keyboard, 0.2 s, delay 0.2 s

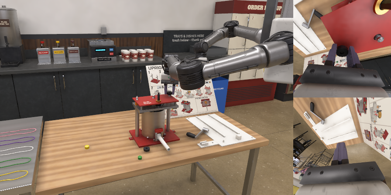R 355 331 1429, 1 96 -28, -8 28 96, 0. L 131 374 1188, 0 100 0, -98 0 17, 30. Base. Camera 631, 0 33 95, 100 -1 0

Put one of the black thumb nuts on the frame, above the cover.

L> w1 x10
